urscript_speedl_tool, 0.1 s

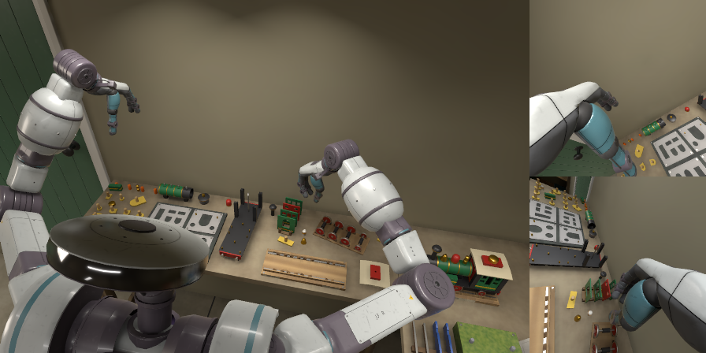R 177 901 972, 9 99 -6, -59 10 80, 24, tips 22 34 153, 33 78 154, 9 78 154. L -468 639 1060, 0 100 0, -21 0 -98, 119, tips 22 14 152, 33 -129 154, 9 -130 154. Base. Camera 1115, 0 64 77, 100 -1 0

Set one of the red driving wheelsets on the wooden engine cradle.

speedl(in_tool([-0.088, -0.007, 0.132, 0.07, -0.02, -0.50]), a=5) # right
rq_move(220) # right
set_thumb([0.000, 0.000, 0.000]) # right
set_index([0.000, 0.000, 0.000]) # right
set_middle([0.000, 0.000, 0.000]) # right
speedl(in_tool([0.000, 0.000, 0.000, 0.00, 0.00, 0.00]), a=5) # left
rq_move(0) # left
set_thumb([0.000, 0.000, 0.000]) # left
set_index([0.000, 0.000, 0.000]) # left
set_middle([0.000, 0.000, 0.000]) # left
set_base([0.000, 0.000, 0.00])
